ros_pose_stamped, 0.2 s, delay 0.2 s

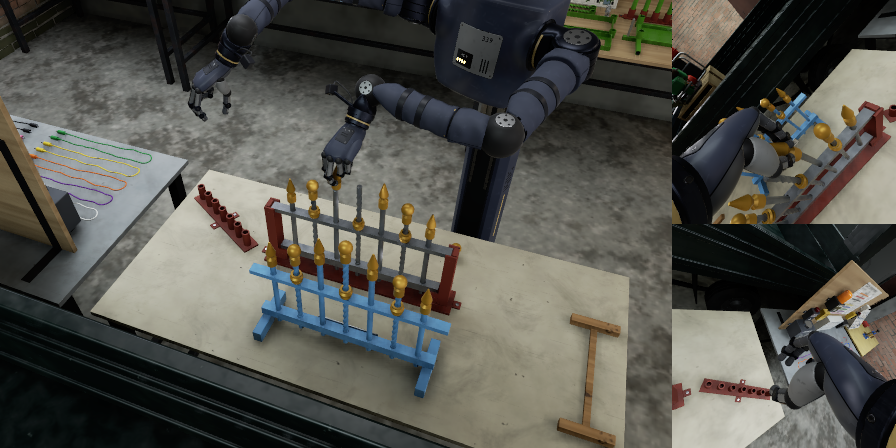R 661 -420 424, 0 0 -100, 90 -43 0, 40, tips 15 19 124, 24 74 125, 6 74 125, -10 41 66, -22 40 59. L 583 -69 356, 5 1 -100, -100 -7 -6, 9, tips 15 -32 124, 23 -53 125, 6 -58 126, -10 -43 56, -22 -42 51. Base. Camera 1344 648 1252, -51 -48 -71, -68 74 -1
right_pose: {position: {x: 0.6611, y: -0.4204, z: 0.4237}, orientation: {x: 0.844, y: 0.536, z: 0.000, w: 0.001}}
right_gripper: {position: 0.0402}
right_thumb: {thumb_x: 0.0149, thumb_y: 0.0192, thumb_z: 0.1242}
right_index: {index_x: 0.0239, index_y: 0.0744, index_z: 0.1250}
right_middle: {middle_x: 0.0061, middle_y: 0.0744, middle_z: 0.1254}
right_ring: {ring_x: -0.0096, ring_y: 0.0406, ring_z: 0.0661}
right_little: {little_x: -0.0217, little_y: 0.0396, little_z: 0.0592}
left_pose: {position: {x: 0.5830, y: -0.0695, z: 0.3562}, orientation: {x: -0.731, y: 0.682, z: -0.018, w: 0.021}}
left_gripper: {position: 0.0086}
left_thumb: {thumb_x: 0.0147, thumb_y: -0.0320, thumb_z: 0.1243}
left_index: {index_x: 0.0231, index_y: -0.0532, index_z: 0.1252}
left_middle: {middle_x: 0.0061, middle_y: -0.0580, middle_z: 0.1264}
left_ring: {ring_x: -0.0102, ring_y: -0.0427, ring_z: 0.0559}
left_little: {little_x: -0.0219, little_y: -0.0418, little_z: 0.0509}
base: {forward: 0.0000, left: 0.0000, turn_left: 0.000}

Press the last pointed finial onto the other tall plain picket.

right_pose: {position: {x: 0.6611, y: -0.4209, z: 0.4236}, orientation: {x: 0.844, y: 0.536, z: 0.000, w: 0.001}}
right_gripper: {position: 0.0401}
right_thumb: {thumb_x: 0.0150, thumb_y: 0.0191, thumb_z: 0.1242}
right_index: {index_x: 0.0239, index_y: 0.0745, index_z: 0.1249}
right_middle: {middle_x: 0.0061, middle_y: 0.0748, middle_z: 0.1254}
right_ring: {ring_x: -0.0096, ring_y: 0.0406, ring_z: 0.0662}
right_little: {little_x: -0.0216, little_y: 0.0395, little_z: 0.0593}
left_pose: {position: {x: 0.5844, y: -0.0714, z: 0.3486}, orientation: {x: -0.728, y: 0.684, z: -0.006, w: 0.040}}
left_gripper: {position: 0.0000}
left_thumb: {thumb_x: 0.0156, thumb_y: -0.0421, thumb_z: 0.1221}
left_index: {index_x: 0.0225, index_y: -0.0502, index_z: 0.1243}
left_middle: {middle_x: 0.0058, middle_y: -0.0489, middle_z: 0.1219}
left_ring: {ring_x: -0.0103, ring_y: -0.0428, ring_z: 0.0558}
left_little: {little_x: -0.0214, little_y: -0.0420, little_z: 0.0516}
